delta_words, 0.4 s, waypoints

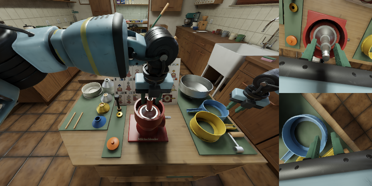R 502 396 315, 10 98 15, 86 -1 -50, 28. L 42 271 255, -1 99 13, 100 1 1, 44. Base. Head 0 42. Camera 1287, 0 67 74, 100 0 0

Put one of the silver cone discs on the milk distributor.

R right 0 L left 8 up 90 away 7 tipaway 2 B500500500
